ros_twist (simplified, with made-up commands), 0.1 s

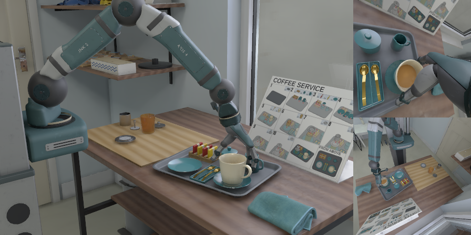R 504 -327 75, -31 18 -93, 77 -52 -35, 96, tips 15 -13 123, 21 105 124, 4 107 126. Base. Camera -287 -1201 586, 53 79 -29, 83 -56 -2

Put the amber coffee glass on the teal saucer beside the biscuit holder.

twist: {linear: {x: 0.011, y: -0.004, z: 0.029}, angular: {x: 0.00, y: 0.00, z: 0.00}}
gripper: {position: 0.096}
thumb: {thumb_x: 0.000, thumb_y: 0.000, thumb_z: 0.000}
index: {index_x: 0.000, index_y: 0.000, index_z: 0.000}
middle: {middle_x: 0.000, middle_y: 0.000, middle_z: 0.000}
cmd_vel: {linear: {x: 0.000, y: 0.000}, angular: {z: 0.00}}
